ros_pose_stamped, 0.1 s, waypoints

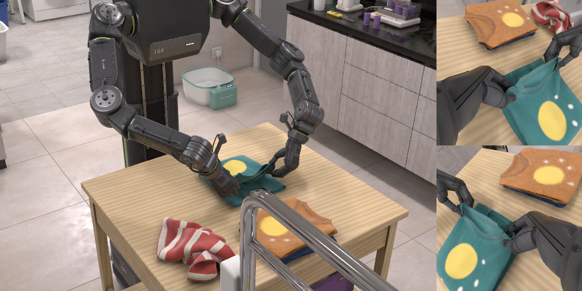R 555 -76 872, -55 53 -64, 82 23 -52, 0, tips 13 35 103, 18 47 105, 4 48 105, -11 42 102, -23 44 92. L 556 65 873, -56 -52 -64, -82 24 52, 0, tips 13 -35 103, 18 -48 105, 4 -48 105, -10 -43 103, -24 -45 92. Base. Camera 1649 -850 1776, -72 48 -50, 56 83 -1
right_pose: {position: {x: 0.5546, y: -0.0756, z: 0.8719}, orientation: {x: -0.621, y: -0.660, z: -0.003, w: 0.423}}
right_gripper: {position: 0.0004}
right_thumb: {thumb_x: 0.0133, thumb_y: 0.0348, thumb_z: 0.1033}
right_index: {index_x: 0.0185, index_y: 0.0475, index_z: 0.1050}
right_middle: {middle_x: 0.0040, middle_y: 0.0480, middle_z: 0.1047}
right_ring: {ring_x: -0.0107, ring_y: 0.0425, ring_z: 0.1025}
right_little: {little_x: -0.0227, little_y: 0.0441, little_z: 0.0918}
left_pose: {position: {x: 0.5555, y: 0.0649, z: 0.8729}, orientation: {x: 0.615, y: -0.665, z: -0.001, w: 0.423}}
left_gripper: {position: 0.0004}
left_thumb: {thumb_x: 0.0130, thumb_y: -0.0351, thumb_z: 0.1031}
left_index: {index_x: 0.0176, index_y: -0.0482, index_z: 0.1050}
left_middle: {middle_x: 0.0035, middle_y: -0.0478, middle_z: 0.1046}
left_ring: {ring_x: -0.0102, ring_y: -0.0430, ring_z: 0.1025}
left_little: {little_x: -0.0236, little_y: -0.0446, little_z: 0.0919}
base: {forward: 0.0000, left: 0.0000, turn_left: 0.000}

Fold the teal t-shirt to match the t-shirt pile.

right_pose: {position: {x: 0.5597, y: -0.0758, z: 0.8684}, orientation: {x: -0.622, y: -0.648, z: 0.016, w: 0.440}}
right_gripper: {position: 0.0000}
right_thumb: {thumb_x: 0.0152, thumb_y: 0.0503, thumb_z: 0.0965}
right_index: {index_x: 0.0174, index_y: 0.0373, index_z: 0.1007}
right_middle: {middle_x: 0.0033, middle_y: 0.0439, middle_z: 0.1024}
right_ring: {ring_x: -0.0107, ring_y: 0.0427, ring_z: 0.1024}
right_little: {little_x: -0.0231, little_y: 0.0445, little_z: 0.0918}
left_pose: {position: {x: 0.5611, y: 0.0647, z: 0.8692}, orientation: {x: 0.616, y: -0.654, z: -0.017, w: 0.438}}
left_gripper: {position: 0.0000}
left_thumb: {thumb_x: 0.0146, thumb_y: -0.0511, thumb_z: 0.0959}
left_index: {index_x: 0.0170, index_y: -0.0377, index_z: 0.1009}
left_middle: {middle_x: 0.0032, middle_y: -0.0430, middle_z: 0.1024}
left_ring: {ring_x: -0.0102, ring_y: -0.0428, ring_z: 0.1025}
left_little: {little_x: -0.0236, little_y: -0.0455, little_z: 0.0919}
base: {forward: 0.0002, left: 0.0000, turn_left: 0.000}
